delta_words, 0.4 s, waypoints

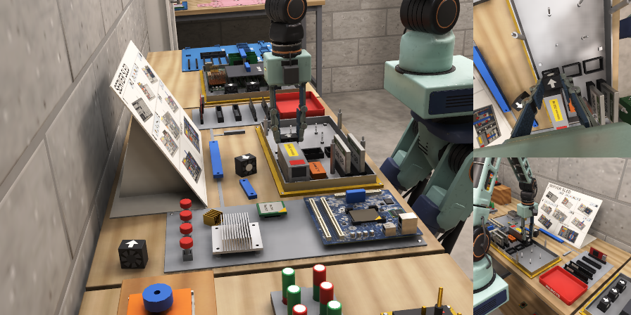R 92 445 1154, 0 100 1, 99 0 10, 38. Base. Camera 511, -2 40 92, 100 6 0

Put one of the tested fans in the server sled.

R down 10 close 10 B500500500
